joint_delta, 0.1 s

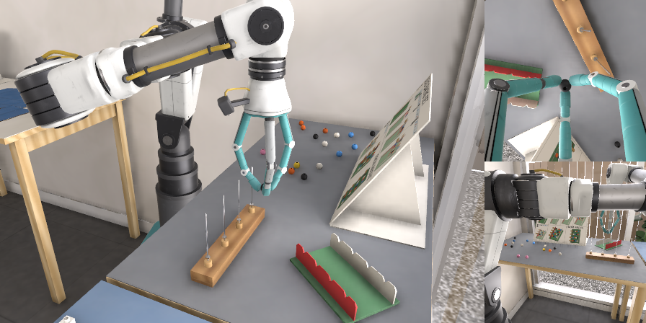R joints 106 101 -79 105 -86 108 80, 360 -529 943, 1 1 -100, -26 97 1, 13, tips 0 -12 199, 11 7 199, -11 7 199. Torso joints 237. Base. Camera 420 -1143 1283, -15 89 -43, 99 16 0

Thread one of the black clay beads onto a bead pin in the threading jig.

R476558559466493537407487t500510496i487492494m514492494 B500500500
